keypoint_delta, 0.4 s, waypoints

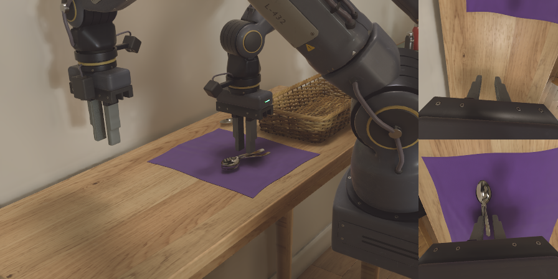R 54 420 1015, 0 100 0, -76 0 65, 18. L -195 323 858, 0 100 0, 77 0 -64, 28. Base. Camera 452, -2 37 93, 100 5 0

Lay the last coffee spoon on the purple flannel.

R501429524508499494493499507 L501499501500501499500501499 B500500500
